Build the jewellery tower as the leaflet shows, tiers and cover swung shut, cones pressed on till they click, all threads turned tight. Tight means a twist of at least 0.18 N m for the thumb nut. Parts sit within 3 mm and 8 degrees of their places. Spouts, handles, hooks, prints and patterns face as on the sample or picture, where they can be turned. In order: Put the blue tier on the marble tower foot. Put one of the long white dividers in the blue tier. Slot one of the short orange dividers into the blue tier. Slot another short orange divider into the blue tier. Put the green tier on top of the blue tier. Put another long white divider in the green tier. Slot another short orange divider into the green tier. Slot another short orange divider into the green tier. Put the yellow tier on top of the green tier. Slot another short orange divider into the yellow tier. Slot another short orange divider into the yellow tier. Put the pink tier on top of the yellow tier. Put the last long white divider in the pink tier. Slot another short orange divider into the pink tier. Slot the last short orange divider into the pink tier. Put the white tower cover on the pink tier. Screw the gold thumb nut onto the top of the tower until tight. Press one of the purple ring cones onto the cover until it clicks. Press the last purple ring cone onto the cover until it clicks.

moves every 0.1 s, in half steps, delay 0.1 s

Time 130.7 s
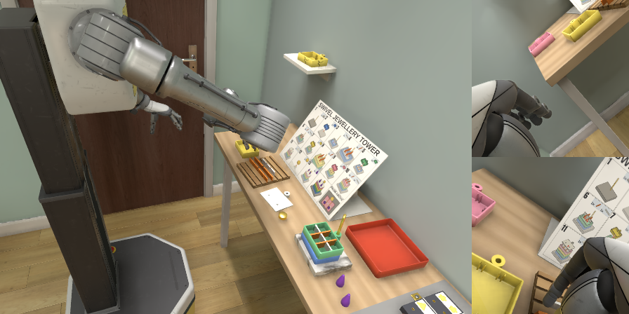C535 R526664508501600499598500522003t516537634i517565635m507547580r489543571e524592418 L435675548511599509405513473104t509510633i525388635m507387635r489387631e329612500

R485502538503484501500
R493500516
R498498505501498502500
hold
hold
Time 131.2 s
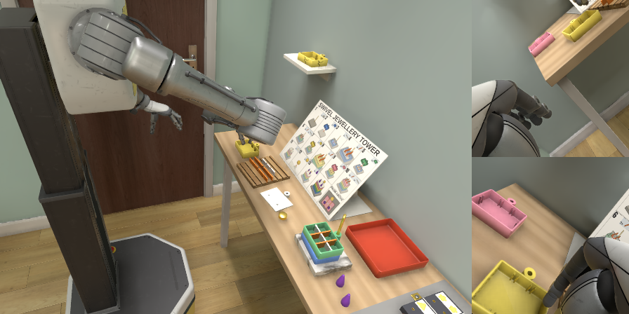C535 R523665516500600499595500532003t516537634i517565635m507547580r489543571e523592425 L435675548511599509405513473104t509510633i525388635m507387635r489387631e329612500

hold
hold
hold
R500500494
hold
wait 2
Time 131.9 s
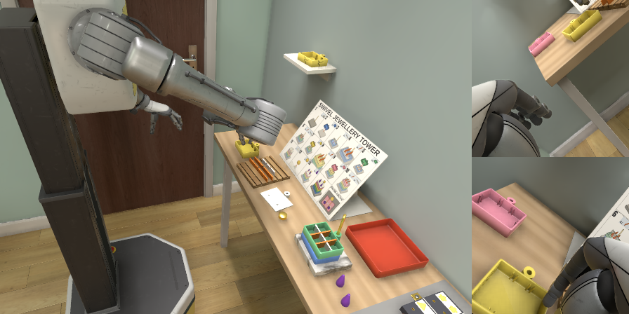C535 R524665516500600500595500532003t516537634i517565635m507547580r489543571e523592425 L435675548511599509405513473104t509510633i525388635m507387635r489387631e329612500

Rt500498500i500502501m500500501
Rt498489502i500514503m499501512
Rt495473503i500529503m498514536
Rt494461500i504536500m499544551
Rt495464496i507532496m499559541
Ri507520496m502546518
Ri505510498m502527503
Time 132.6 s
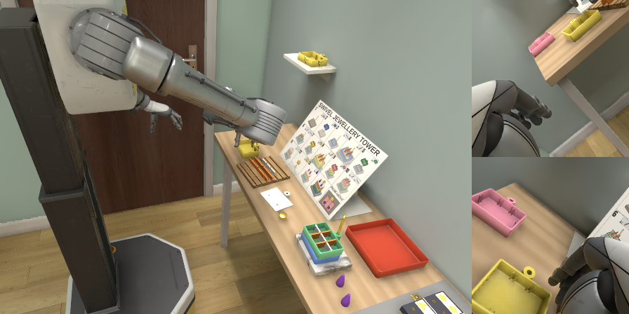C535 R524665516500600499595500532077t510500636i521603637m505584633r489543571e523592425 L435675548511599509405513473104t509510633i525388635m507387635r489387631e329612500

Rm501512500
hold
R502502499t501505501i500499501m500496500
R512510504t501508501i500496500m500491500
R520520507i500492500m500489500
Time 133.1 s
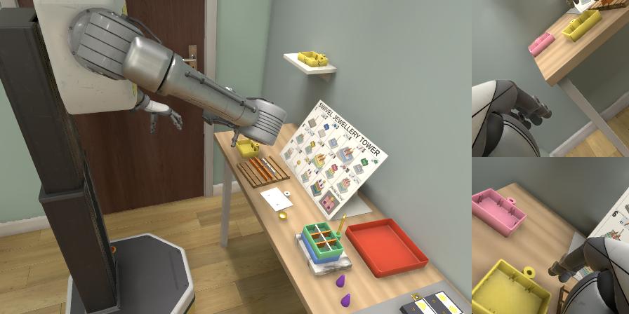C535 R524665516500600499595500532104t509491633i525611635m506612636r489543571e523592425 L435675548511599509405513473104t509510633i525388635m507387635r489387631e329612500

R519532505t501505500i500495500m500496500
R512540502t501504500i500496500m500497500e491512506
R504540499502500499500t500504501m500498500
R499532498t500518501i500491501m500490499r500500498
R499518498t500501500i500498500m500499500r500500501
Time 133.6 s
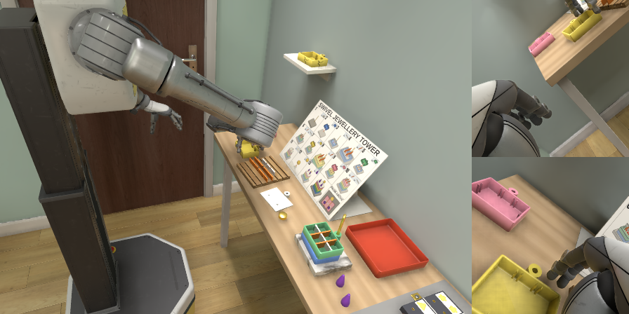C535 R528674517500600499595501532085t510500634i525603636m506601636r489543571e521595426 L435675548511599509405513473104t509510633i525388635m507387635r489387631e329612500

R499504498t500506500i500496500m500497500r500500499
Rt499493498i500503499m500504500r500500501
Rt499495499
Rt500497499i501500500m500498500
Rt501504500i500495500m500495500
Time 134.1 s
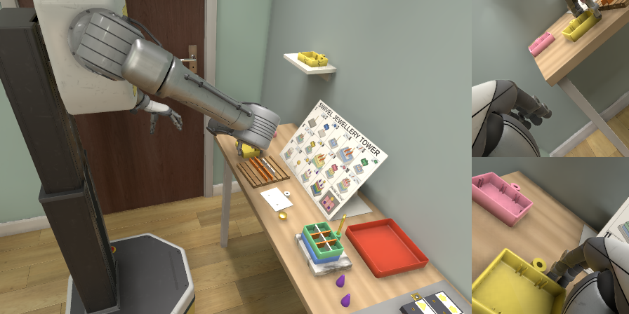C535 R528676517500600500595500532080t511504634i525600635m506600635r489543571e520596426 L435675548511599509405513473104t509510633i525388635m507387635r489387631e329612500

hold
Rt501506500i500495500m500495500
Rt501505500i500495500m500495500
Rt500501500i500495500m501500500
Rt500506500i500498500m500498500
Rt501516500i499495500m500494499r500500497
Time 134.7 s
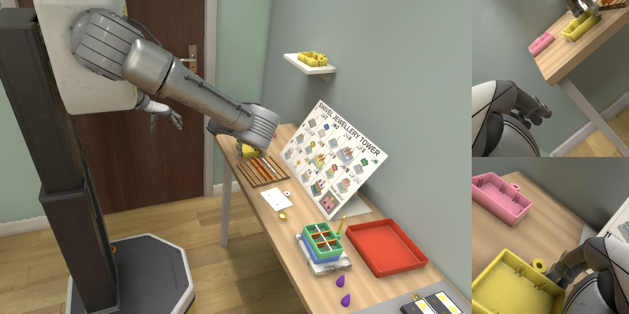C535 R528676517500600500595500532071t511506634i526594635m507594635r489543571e520597426 L435675548511599509405513473104t509510633i525388635m507387635r489387631e329612500

Rt502524498i499491500m500489498
Rt501523498i499489500r500500497
R499494498t501524498i499488500m500488499r500500497
R499474498t501523498r500500497
R500450494t501523498r500500497
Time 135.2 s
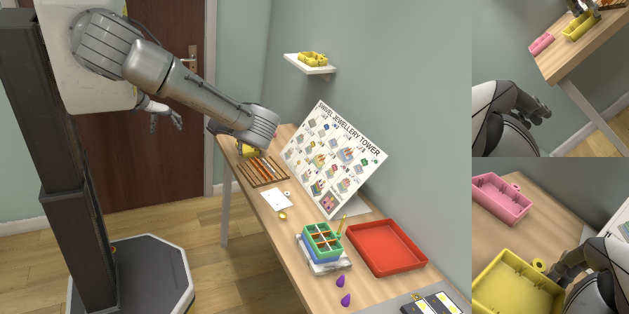C535 R528676517500600500595500532069t512509634i526594635m507594635r489543568e520596426 L435675548511599509405513473104t509510633i525388635m507387635r489387631e329612500

R503432480t501523498r500501497e528462478
R509426458t501523497m499488498r500501497e534456461
R515438429t501523497r500501497e534462433
R519456408500502500500t501523497r500501497e527470412
R523468396t501524498e521470401
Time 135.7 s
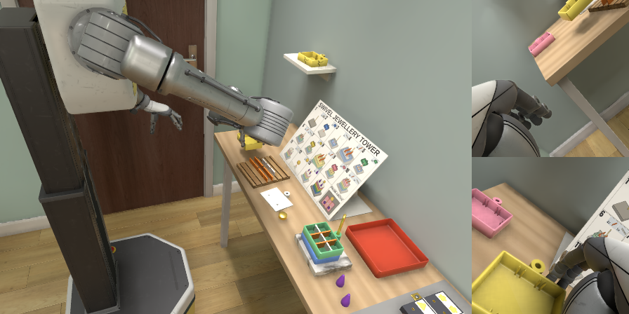C535 R530661509500600500595500532069t512509634i525594636m507594635r489544563e527588417 L435675548511599509405513473104t509510633i525388635m507387635r489387631e329612500

R525474389t501524498r500501499e515468393
R523478390t501524498r500502499e508466391
R523480390501502502500t501524498e500464392
R523478390t501524498e494460393
R523478390t501524498e488458393
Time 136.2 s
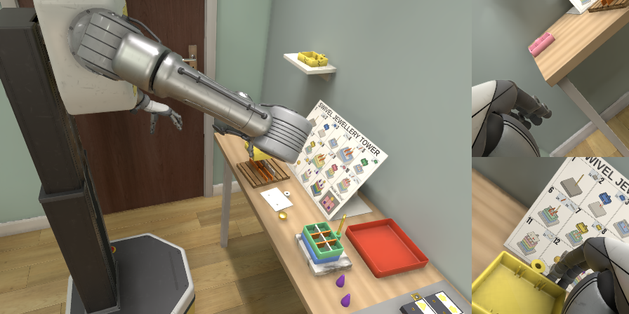C535 R536654481500600501595500530069t512509634i525593636m506593635r489547560e530580389 L435675547511599509405513473104t509510633i525388635m507387635r489387631e329612500

R524478392t501524498e480456396
R523478390500502500500t501524498e474450396
R523476390t501524498e466446399
R522476392500502500500t501524498e462442403
R522476394t501524498
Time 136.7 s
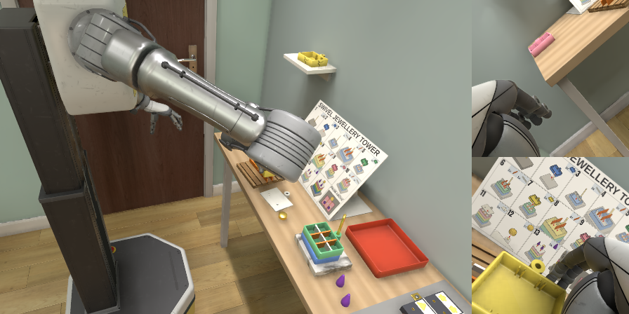C535 R542649451500600501596500529069t512509634i525593636m506593635r489547560e524567360 L435675547511599509405513473104t509510633i525388635m507387635r489387631e329612500

R522478392t501524498
R524478392500502500500t501524498
R522478394t501524498e443436428
R522476394501502502500t501524498e443432437
R522476394t501524498e438438441
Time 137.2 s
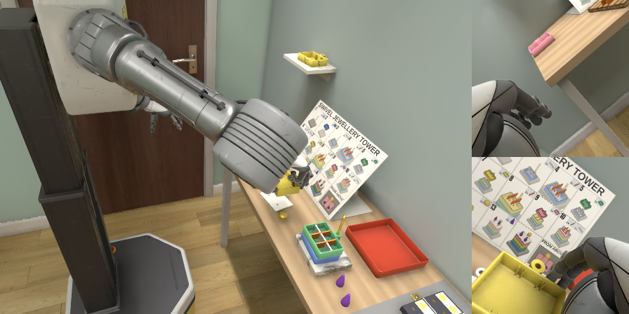C535 R549643422500600501596500528069t512509634i525593636m506593635r489547560e510551337 L435675547511599509405513473104t509510633i525388635m507387635r489387631e329612500

R522476394500502500500t501524498e436444448
R522476392t501524498e440440457
R522476392500502500500t500524498i500489500
R521476401t500524498
R516482422500502500500t500524498
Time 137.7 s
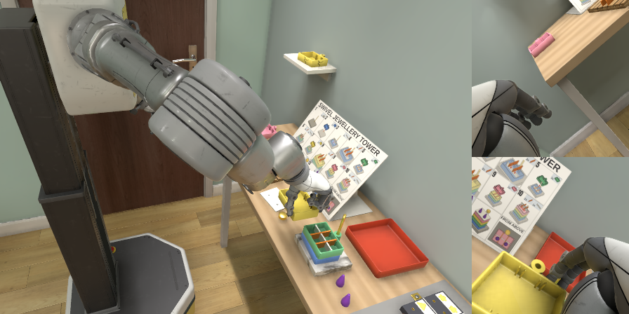C535 R555637393499600502596500527069t512509634i525594636m506593635r489547560e493535324 L436675547511599509405513473104t509510633i525388635m507387635r489387631e330612500

R512486448t500524497
R505492474t500524497
R500496489t500524497
Rt500524498
Rt500523498
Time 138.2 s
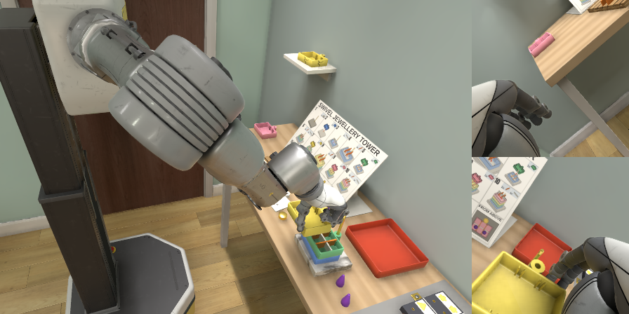C535 R558635380499600502596501526068t512509634i526594636m507594635r489547560e487530321 L436675547511599509405513473104t509510633i525388635m507387635r489387631e330612500

Rt500524498
Rt500524498
Rt500524498
Rt500524497
R497496503t500524497i499489499
R498496505t500524497
R498496505t500524498
R497496503t500524498
Rt500524498
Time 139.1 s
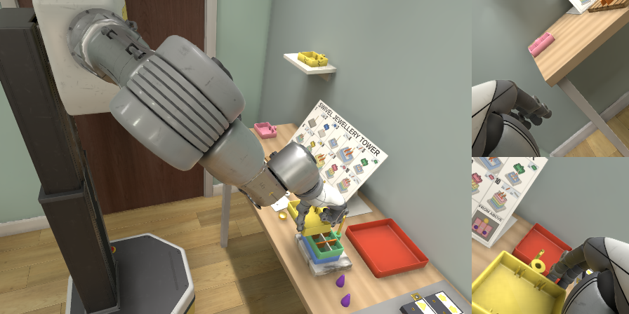C535 R558635381499600502596501526068t512509634i526593635m507593635r489547560e487530322 L436675547511599509405513473104t509510633i525388635m507387635r489387631e330612500

Rt500524498m500489499
R506496504t500524498
R523496508t500524498
R542496513502500499500t500524498
R554496517t500524498
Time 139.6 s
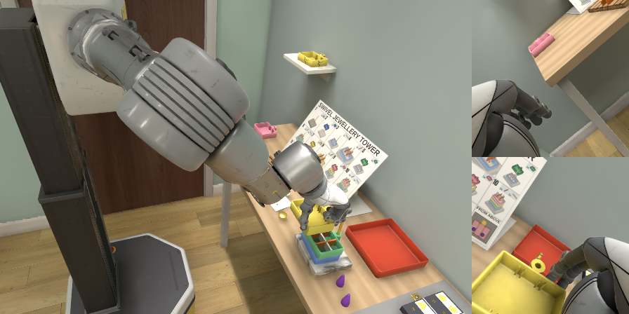C535 R561635382499600502596501526069t512509634i526593635m507594635r489547560e489531322 L435675547511599509405513473104t509510633i525388635m507387635r489387631e330612500

R559498518t500524498
R553502515500502500500t500524498
R537506511t500524498
R516510507t500524498
R501516502t500524498
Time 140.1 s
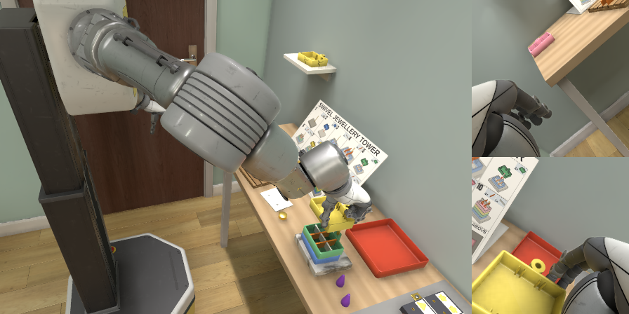C535 R575636385498600503597501526069t512509634i526594635m507594635r489547560e497535327 L436675547510599509405513473104t509510633i525388635m507387635r489387631e329612500

R496524500t500523498e509516505
R496536501t500524498e511524506
R499552503t500524497e514538509
R499558503t500524497
R498556501t500524497
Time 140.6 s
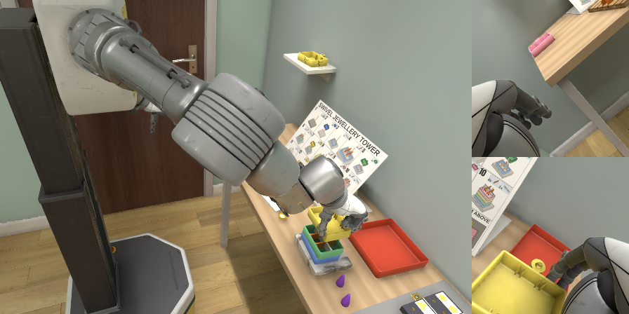C535 R575647385499600503597501526069t512508634i526593635m507593635r489547560e500541329 L436675547511599509405513473104t509510633i525388635m507387635r489387631e329612500

R496544501t500524497
R496532501t500524498
R496518501t500524498
Rt500524498
Rt500524497
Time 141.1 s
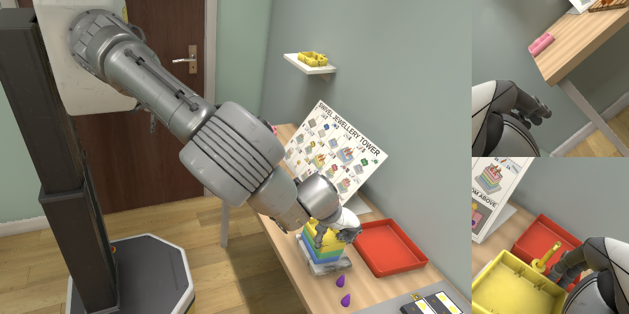C535 R575656385499600503597500526069t512508634i526593635m507593635r489547560e501551330 L436675547511599509405513473104t509510633i525388635m507387635r489387631e329612500

R498498501t500524497
Rt500524497
Rt500524498
Rt500519499i500491500m500491499
Rt500507500i500497500m500497500
Rt500499500i500501500m500501500
hold
Ri500501500m500501500
Rt500499500i500501500m500501500
Rt500498500i500503500m500503500
Rt499494500i500506500m500506500r500499503
Rr500499505
Rr500499506
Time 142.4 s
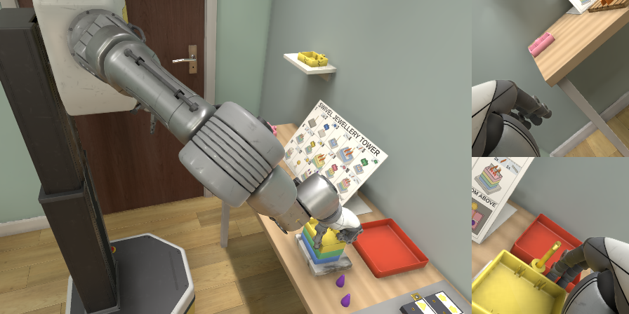C535 R575656385499600503597500526078t511504634i526598635m507598636r489547561e501551330 L436675547511599509405513473104t509510633i525388635m507387635r489387631e329612500

Rt500499500r500499506
R497486499r500499505
R499472498r500498504
R499466498r500498503
R499468498r500499502
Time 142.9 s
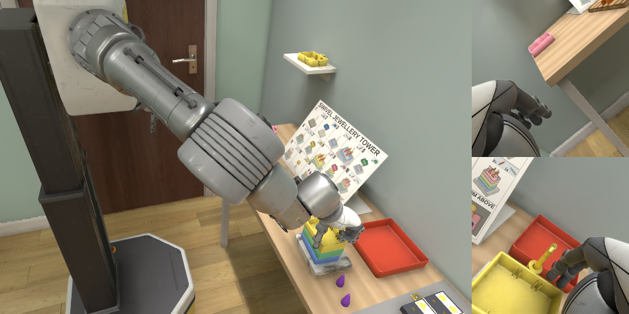C535 R575654385499600503597500526084t510500634i526601635m507601636r489545569e501549329 L436675547511599509405513473104t509510633i525388635m507387635r489387631e329612500

R499478498
R498488501
hold
hold
hold
Ri499502500m499495499
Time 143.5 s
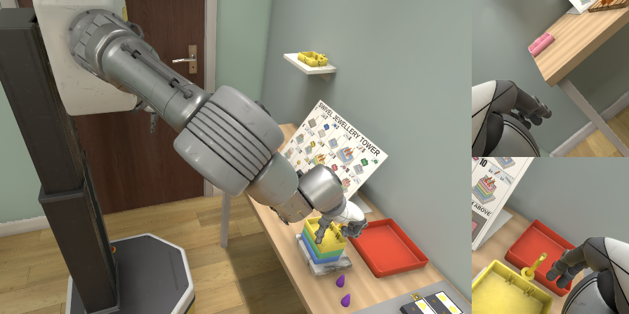C535 R575650384499600503597500526084t510500634i526601635m507601636r489544571e500545329 L436675547511599509405513473104t509510633i525388635m507387635r489387631e329612500

Rt499496500i496505500m498476492
Rt499492500i493509500m499452470
Rt499491499i493509499m500454453
Rt499494499i494505499m503473459
Rm501492478
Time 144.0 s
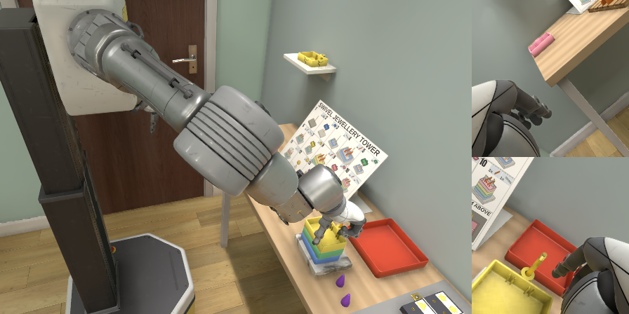C535 R575650384499600503597500526072t509492633i519611635m506550597r489544571e500545329 L436675547511599509405513473104t509510633i525388635m507387635r489387631e329612500

Rm500498492
Rt500499500m500499494
R498494501t501504501i500499501
R495478504t501508501i500495501
R493456509499498498500t502511501i500492501
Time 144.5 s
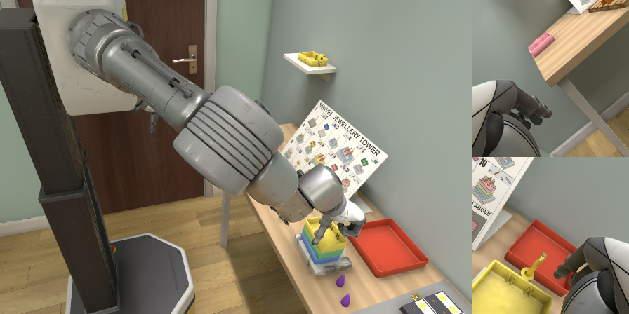C535 R575649384499600503597501526070t509492634i516611635m506547580r489544571e500545329 L436675547511599509405513473104t509510633i525388635m507387635r489387631e329612500

R488428524t502511500i500490501
R482410537501498497500t502510500i500490500
R476408555500496496500t502510500i500490500e490448497
R471416568500494496500t502510500i500490500
R467432580t502510500i500489500
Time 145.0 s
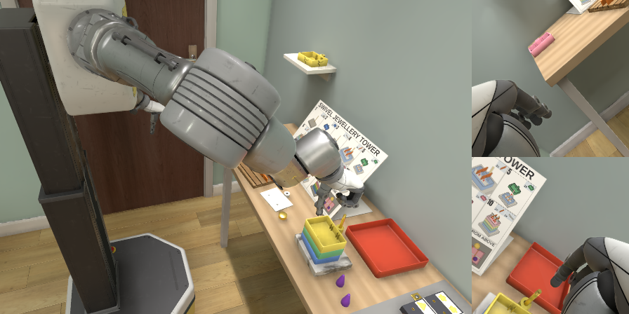C535 R571629394502600503596497528046t512509634i516595636m507547580r489544571e497534327 L435675547511599509405513473104t509510633i525388635m507387635r489387631e329612500

R463446590499496498500t502510500i500489500
R459460598499494496500t502509500i500489500
R458470601t501508500i500489500e542508531
R458480601501496497500t501507500i500489500e548518539
R457488603501496497500t501507500i500489500e555522547
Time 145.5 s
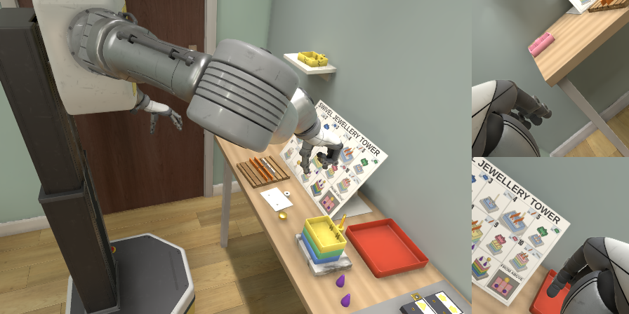C535 R562618418504600503595495532023t514523634i516578636m507546580r489544571e503533332 L436675547511599509405513473104t509510633i525388635m507387635r489387631e330612500

R455500604501496497500t501508500i500489500
R455506604501496497500t501510500i500494499
R456518601501496497500t500501500i500497499
R458526601500496496500t500506498i501491497m500501499r500500499e561554583
R460542594500496496500t500501500i500498500m500501500r500499500e554562586
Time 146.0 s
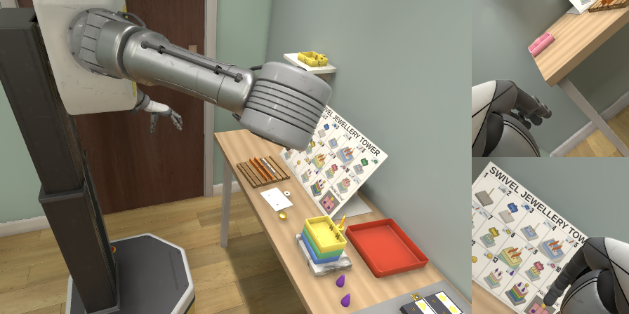C535 R551620445507600504593492535008t515532634i517566635m507547580r489544571e519543348 L436675547511599509405513473104t509510633i525388635m507387635r489387631e330612500

R464556588500494496500t501503500r500500501e543572586
R466570576501494497500t500501501m500500501r500500501e530576574
R470580566501496497500t500502500i500499500e517584571
R475590555502496495500t501510497i502490497m500500498r500500497e507586560
R478596543502496495500t500501500i500500501m500499500r500500499e497582546
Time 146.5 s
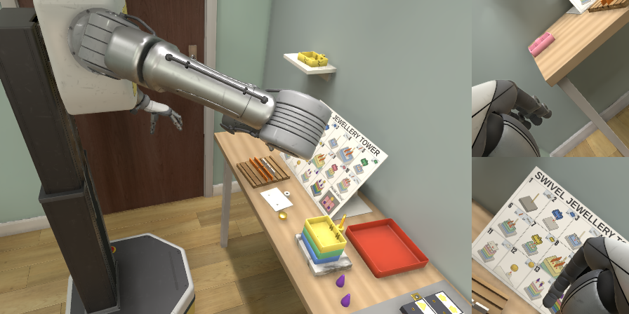C535 R543638467510599504592489539003t516536634i517564635m507547580r489543572e530562369 L435675547511599509405513473104t509510633i525388635m507387635r489387631e329612500

R483600533503496497500t500506499i500497499m500500499r500500499e490576539
R487600522501496497500t499495502i499506502m500500501r500500501e484572530
R493584514501496497500t499497501r500500501e482560520
R494560507m500500501e485542512
R496532501t500499500e491522506
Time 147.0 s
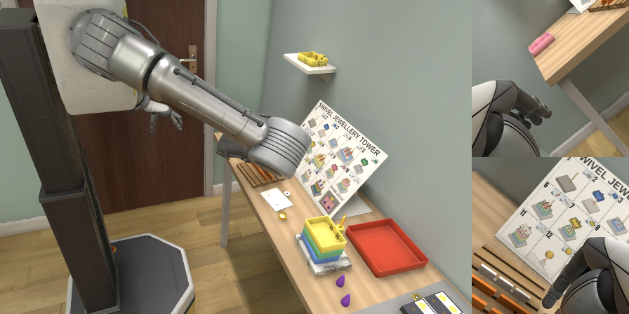C535 R540662474512599505590487542002t516537634i517564635m507547580r489543571e527581380 L435675547511599509405513473104t509510633i525388635m507387635r489387631e329612500

R497512499e496508501
R499502498
hold
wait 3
R499498498
hold
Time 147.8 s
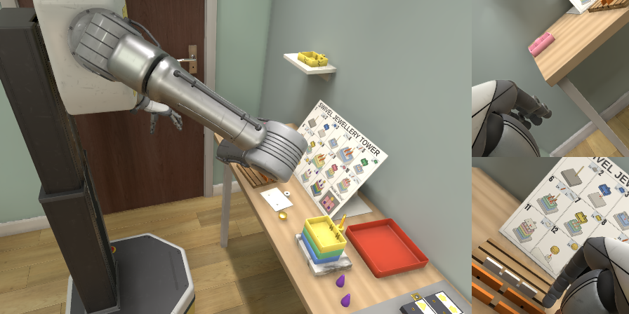C535 R540666474512599506590486542003t516537634i517564636m507547580r489543571e526584381 L435675547511599509405513473104t509510633i525388635m507387635r489387631e329612500

R499498498
hold
hold
R497510499
R495522498
R495528498
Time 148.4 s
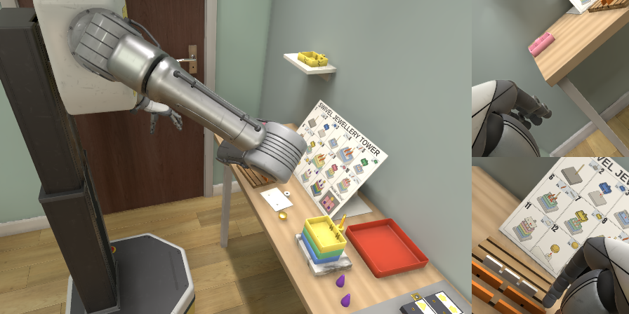C535 R540667474512599506590486542003t516537634i517564636m507547580r489543571e526585380 L435675547511599509405513473104t509510633i525388635m507387635r489387631e329612500

R497528499
R498528501
R498524501e497512508
R497512499
R497502499
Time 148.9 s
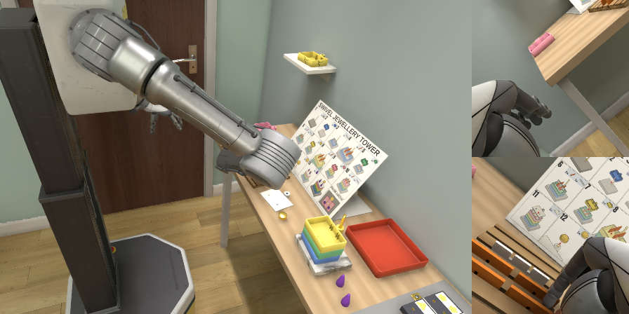C535 R539675474512599506590486542003t516537634i517564636m507547580r489543571e524589381 L435675547511599509405513473104t509510633i525388635m507387635r489387631e329612500

hold
hold
R500498500t500501500i500498500
Rt500504500i500495500
Rt501504500
Rt501504500i501494500
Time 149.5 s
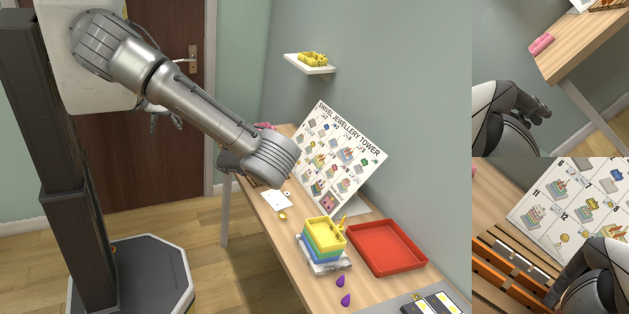C535 R539675474512599506590486542000t517538634i517561636m507547580r489543571e524589381 L435675547511599509405513473104t509510633i525388635m507387635r489387631e329612500

Rt501504500i501494499
hold
Rt500507498i501491497
Rt503524489i505475488m500500497r500500497
Rt505538479i508462477
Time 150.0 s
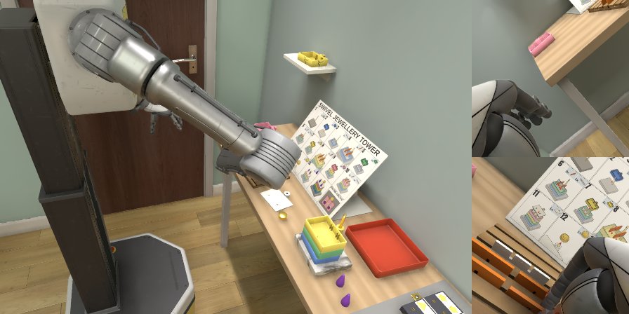C535 R539675474512599506590486542000t517542634i518557636m507547580r489543571e524589382 L435675547511599509405513473104t509510633i525388635m507387635r489387631e329612500

Rt506541475i510458472m500500496r500500497
R497496499t506540476m500500497r500500497
R497484499t505540477m500500497r500500497
R499468498499502498500t505539477i510457471m500500497r500500497
R501446493499506498500t505539477m500500497r500501497e512472491
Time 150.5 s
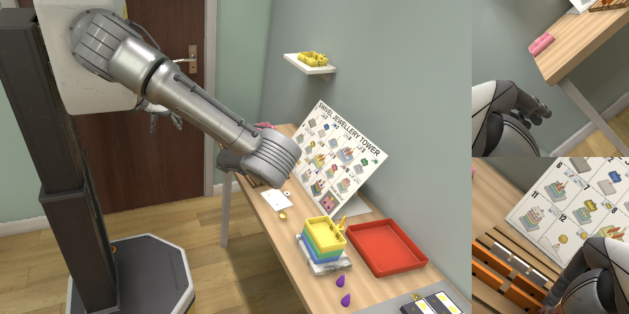C535 R539673473513599506590486542000t518544633i518557636m507547575r489543566e524589381 L435675547511599509405513473104t509510633i525388635m507387635r489387631e329612500

R506428483500514500500t505539477m500500497r500501497e514462486
R511430468500526500500t505539477m500500497r500501497e510466481
R515440455497534499500t505539477m500500497r500501497e505476481
R517450450497538499500t505539477m500500497e502484484
R516456448498540501500t505539477m500501498r500501499
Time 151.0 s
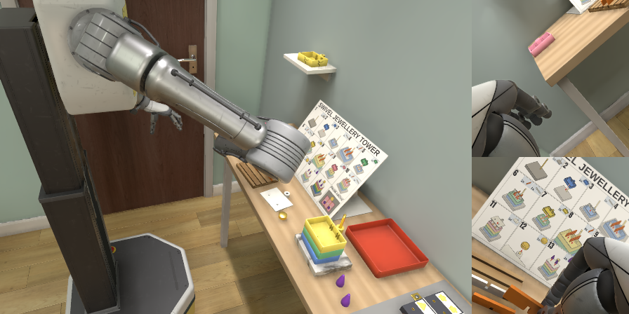C535 R542656466514599503596486522000t518544633i518557636m507547570r489545561e526581377 L435675547511599509405513473104t509510633i525388635m507387635r489387631e329612500

R518464448498542501500t505539477m500501498r500502499
R519472445496542500500t505539477
R520480442496540500500t505539477e497496486
R519484441497540499500t505539477e496494484
R521486440497540499500t505539477e493498483
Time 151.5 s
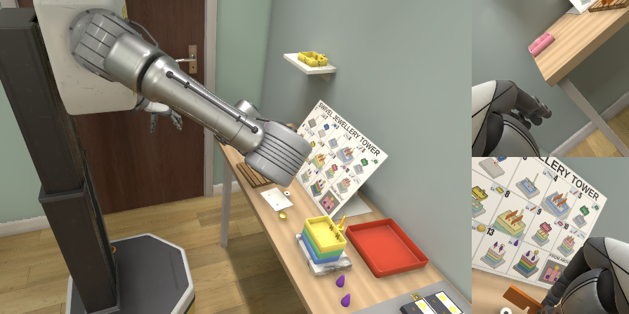C535 R548648451513599496598486486000t518544633i518557636m507548568r489547560e525579372 L435675547511599509405513473104t509510633i525388635m507387635r489387631e329612500

R521490440496540501500t505539477e493500483
R522494437496540501500t505539477e493500483
R522496437497540499500t505539477e491502482
R522498437497540499500t505539477e491500482
R522498435498540501500t505539477e491498482
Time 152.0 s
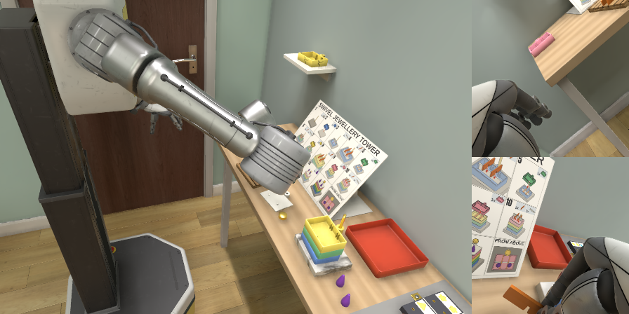C535 R554647434510599491587486452000t518544633i518557636m507548568r489547560e523579366 L435675547511599509405513473104t509510633i525388635m507387635r489387631e329612500

R522498435498540501500t505539477e491500482
R522498437498540501500t505539477e491500484
R522498437496538501500t505538477e494496485
R522498437496538501500t505538477
R522498437498540501500t505538478
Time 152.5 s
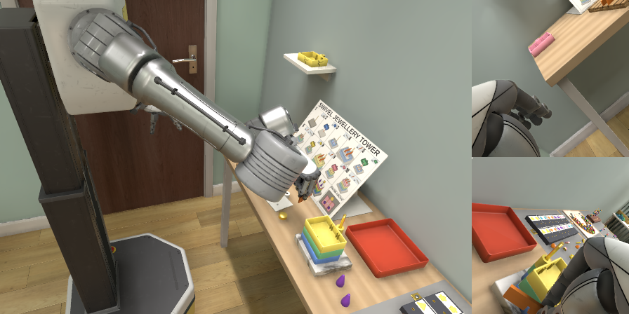C535 R560647417505599486564487424000t518544633i518557636m507548568r489547560e520578361 L436675547511599509405513473104t509510633i525388635m507387635r489387631e329612500

R524498437498540501500t504538478
R522498437498538501500t504538478
R521496440498536501500t504538478e496494489
R516498453500530500500t504538478e499492492
R511498468500520500500t504538478
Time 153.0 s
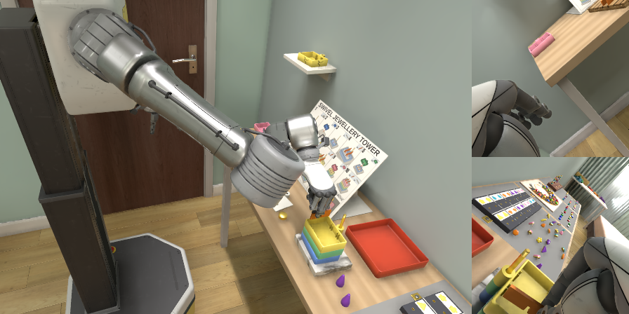C535 R566647400498599485534487407000t518544633i518557636m507548568r489547560e518578357 L436675547511599509405513473104t509510633i525388635m507387635r489387631e329612500

R506496483498512501500t504538478
R501496493t504538478
Rt504538478
R496498501499500498500t504538478
R496498501t504538478
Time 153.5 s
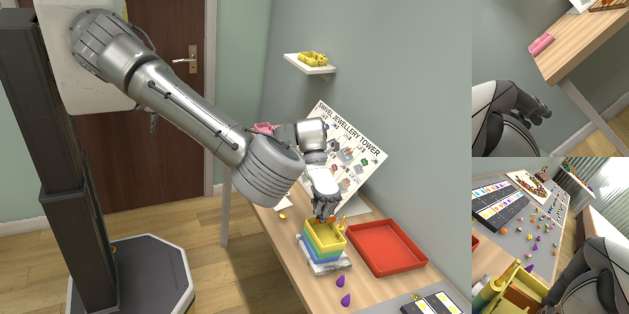C535 R567647396497599485527486405000t518544633i518557636m507548568r489547560e518577356 L436675547511599509405513473104t509510633i525388635m507387635r489387631e329612500

Rt504538478
Rt504538478
R498504501t504538478
R496510500t504538478
R496510500t504538478
R498508501t504538478
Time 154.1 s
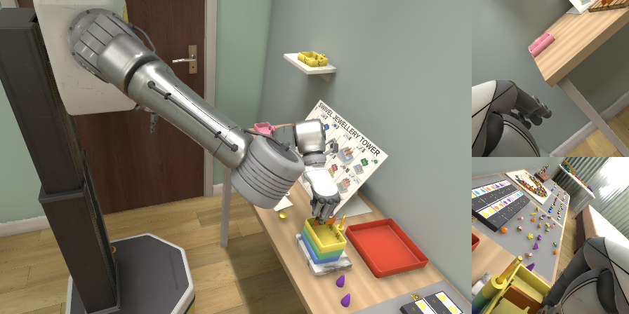C535 R567648396497599485527486405000t518544633i518557636m507548568r489547560e518578356 L436675547511599509405513473104t509510633i525388635m507387635r489387631e329612500

R499506503t504538478
R499504503t504538478
R500508500t504538478i510456470
R498512501t504538478
R496516500502500495500t504538478
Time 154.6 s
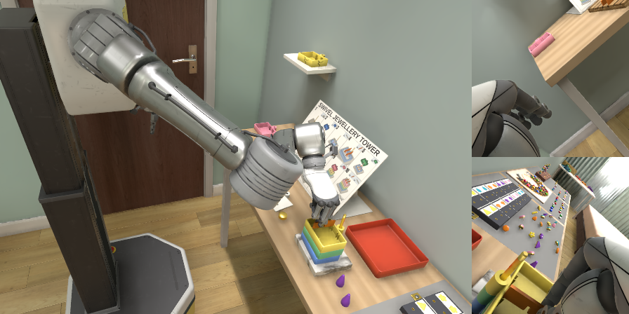C535 R567651396497599485527486405000t518544633i518557636m507548568r489547560e518579357 L436675547511599509405513473104t509510633i525388635m507387635r489387631e329612500

R494518500504500490500t504538478
R494518500504500488500t504538478
R494514500t504538478
R496506500500500496500t504538478
Rt504538478
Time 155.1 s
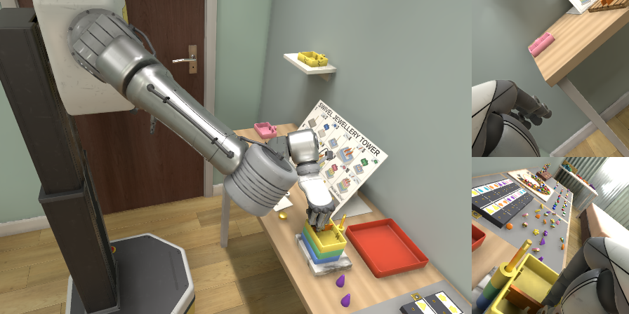C535 R567656396504599487526486404000t518544633i518557636m507548568r489547560e516582356 L435675547511599509405513473104t509510633i525388635m507387635r489387631e329612500

R498498501t504538478
Rt504538478
Rt502529485i507465480
Rt500511496i502487495
Rt500499500i500501500
hold
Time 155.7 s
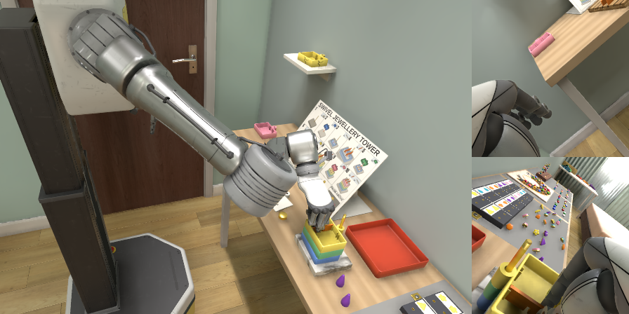C535 R567656396505599487526486404000t517543633i518557636m507548568r489547560e515582356 L436675547511599509405513473104t509510633i525388635m507387635r489387631e329612500

Ri500501500
Rt500500499
Rt500498499i500502499
Rt499495500i499506499m500499503r500498503
Rt499494501i499507499m500500505r500497507
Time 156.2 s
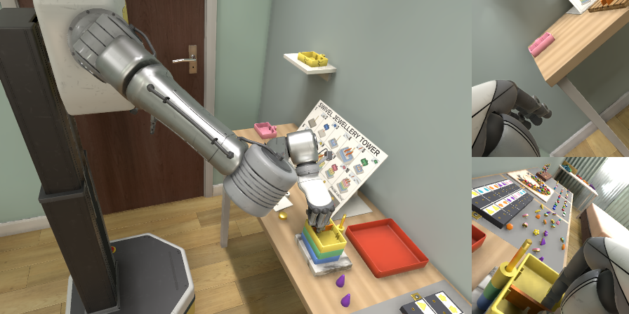C535 R567656396505599487526486404000t517541633i518560635m507548568r489547560e515582356 L436675547511599509405513473104t509510633i525388635m507387635r489387631e329612500

Rt499496501i499504500m500497506r500497507
R498494501t500499501m500499507r500498507
R498476501m500501504r500499505
R495458504500496500500m500501505
R487454527500486500500m500500502e509476496
